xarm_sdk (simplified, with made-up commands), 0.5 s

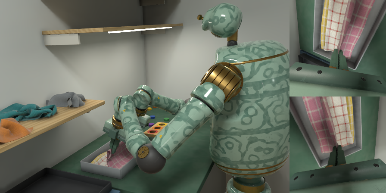R 512 44 90, 35 -1 -94, 94 0 35, 2. L 512 209 89, 35 0 -94, -94 0 -35, 2. Base. Camera -108 1133 579, 43 -87 -24, -90 -43 -5
right.set_servo_cartesian([512.5, 44.2, 89.6, 159.3, 0.3, 89.8])
right.set_gripper_position(17)
left.set_servo_cartesian([512.5, 209.0, 89.4, -159.4, -0.2, -90.3])
left.set_gripper_position(17)
base.move(0.0, 0.0, 0.0)

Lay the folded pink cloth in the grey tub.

right.set_servo_cartesian([549.2, 44.3, 55.7, 155.8, 0.2, 89.8])
right.set_gripper_position(0)
left.set_servo_cartesian([549.5, 208.6, 55.0, -156.0, -0.2, -90.3])
left.set_gripper_position(0)
base.move(0.1, 0.1, 0.0)
